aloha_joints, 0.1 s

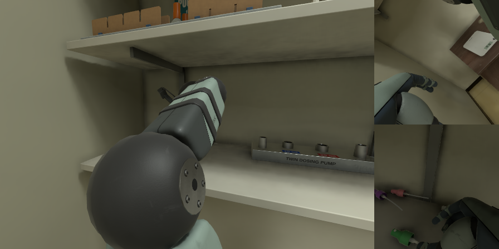R joints 163 -8 -96 87 -48 -39 81, 295 -581 757, 60 -14 -79, -24 -97 -1, 22, tips 13 15 105, 13 63 106, 5 36 63, -8 34 55. L joints 124 36 97 134 51 -22 -55, 290 -6 473, 1 0 -100, -9 100 0, 81, tips 13 11 103, 20 -90 104, 5 -90 105, -8 -34 55. Torso joints 835. Base. Head -70 10. Camera 82 -86 891, 34 -93 -17, -94 -34 0
[2.167, 0.630, 1.688, 2.340, 0.882, -0.380, -0.962, 1.00, 0.013, 0.011, 0.103, 0.020, -0.090, 0.104, 0.005, -0.090, 0.105, -0.008, -0.034, 0.055, 2.839, -0.148, -1.682, 1.512, -0.837, -0.688, 1.408, 0.27, 0.013, 0.015, 0.105, 0.013, 0.063, 0.106, 0.005, 0.036, 0.063, -0.008, 0.034, 0.055, 0.835, 0.000, 0.000, 0.000, -1.222, 0.174]

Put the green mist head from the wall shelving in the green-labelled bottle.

[2.165, 0.630, 1.687, 2.338, 0.882, -0.381, -0.964, 1.00, 0.013, 0.010, 0.104, 0.020, -0.089, 0.104, 0.005, -0.089, 0.105, -0.008, -0.033, 0.055, 2.844, -0.134, -1.641, 1.519, -0.861, -0.646, 1.380, 0.27, 0.013, 0.015, 0.105, 0.013, 0.063, 0.106, 0.005, 0.036, 0.062, -0.008, 0.034, 0.055, 0.835, 0.000, 0.000, 0.000, -1.220, 0.175]
